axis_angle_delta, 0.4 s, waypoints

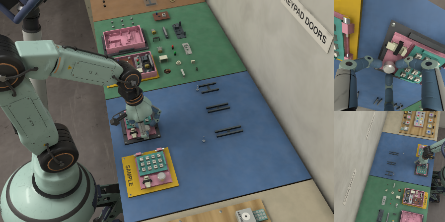R 281 49 22, 14 -4 -99, 13 99 -2, 32, tips 0 -25 132, 20 11 132, -21 11 133. Base. Camera 239 -706 936, 10 66 -74, 97 -22 -6

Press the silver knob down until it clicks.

position: 0.0 0.0 0.2; gripper: 4.0; thumb: 0.0 -0.2 0.0; index: 0.4 0.2 0.1; middle: -0.4 0.2 0.0
base: 0.0 0.0 0.0
